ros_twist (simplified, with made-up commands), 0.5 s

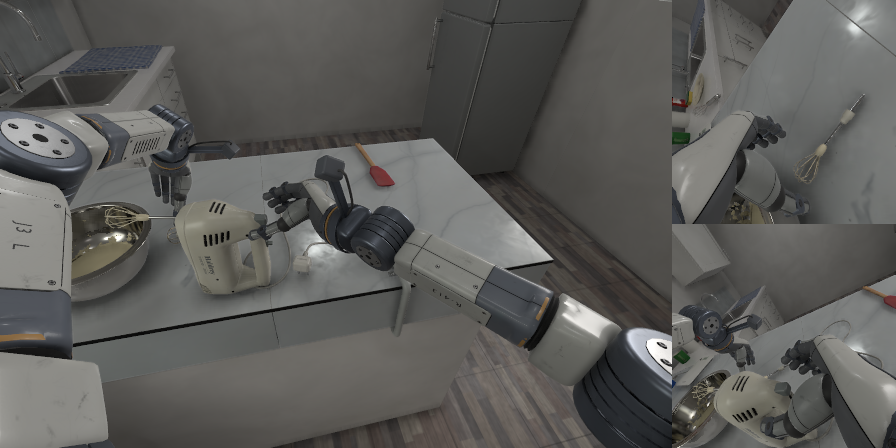R 428 329 181, -32 85 -41, 93 36 3, 73, tips 15 3 124, 21 91 126, 4 91 125, -12 91 122, -27 92 108. L 453 594 80, -33 8 -94, -66 -73 17, 83, tips 15 2 125, 21 -95 125, 4 -96 125, -13 -96 122, -28 -96 107. Camera 116 38 508, 68 35 -65, 46 -89 0

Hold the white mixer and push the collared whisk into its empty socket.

right_twist: {linear: {x: -0.014, y: 0.044, z: -0.019}, angular: {x: 0.00, y: 0.00, z: 0.02}}
right_gripper: {position: 0.061}
right_thumb: {thumb_x: 0.000, thumb_y: 0.004, thumb_z: 0.000}
right_index: {index_x: 0.000, index_y: -0.008, index_z: 0.000}
right_middle: {middle_x: 0.000, middle_y: -0.006, middle_z: 0.000}
right_ring: {ring_x: 0.000, ring_y: -0.006, ring_z: 0.000}
right_little: {little_x: 0.000, little_y: -0.006, little_z: 0.001}
left_twist: {linear: {x: -0.036, y: 0.020, z: -0.072}, angular: {x: 0.00, y: -0.01, z: 0.03}}
left_gripper: {position: 0.053}
left_thumb: {thumb_x: 0.000, thumb_y: -0.010, thumb_z: 0.001}
left_index: {index_x: 0.000, index_y: 0.014, index_z: 0.000}
left_middle: {middle_x: 0.000, middle_y: 0.014, middle_z: 0.000}
left_ring: {ring_x: 0.000, ring_y: 0.016, ring_z: 0.000}
left_little: {little_x: 0.000, little_y: 0.011, little_z: 0.000}
